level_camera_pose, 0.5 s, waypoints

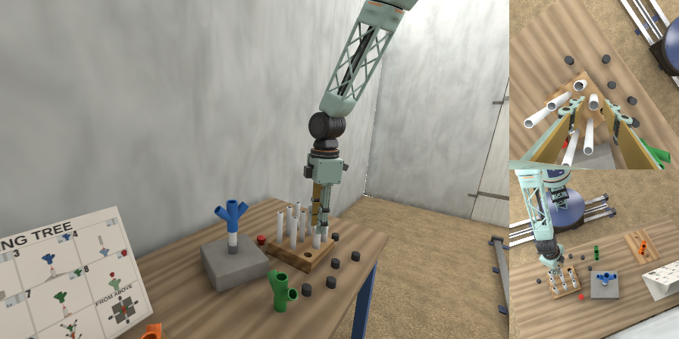R 226 399 740, 0 100 -1, 7 -1 -100, 46. Camera 534, 0 27 96, 100 -1 0
R557600435500600499507499400046

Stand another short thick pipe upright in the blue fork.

R556606435500600500507500400046
